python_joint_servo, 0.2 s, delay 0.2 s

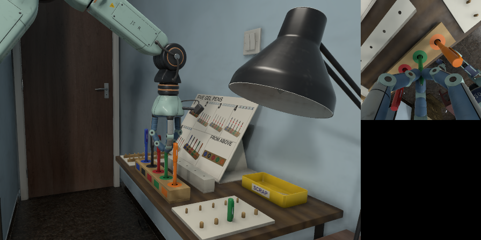R joints 9 16 97 3 57 164, 467 -71 129, -1 1 -100, -100 -10 1, 4, tips 0 -9 146, 9 5 146, -10 5 146. Torso joints 155. Base. Camera 31 -698 309, 60 79 -13, 79 -61 2
arm.servo_j([0.156, 0.271, 1.686, 0.048, 1.000, 2.866])
arm.gripper.move(0.004)
arm.move_thumb(0.000, -0.009, 0.146)
arm.move_index(0.009, 0.005, 0.146)
arm.move_middle(-0.010, 0.005, 0.146)
torso.move(0.155)
base.move(0.000, 0.000, 0.000)

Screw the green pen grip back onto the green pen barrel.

arm.servo_j([0.155, 0.270, 1.689, 0.046, 0.996, 2.866])
arm.gripper.move(0.005)
arm.move_thumb(0.000, -0.011, 0.146)
arm.move_index(0.010, 0.006, 0.146)
arm.move_middle(-0.011, 0.006, 0.146)
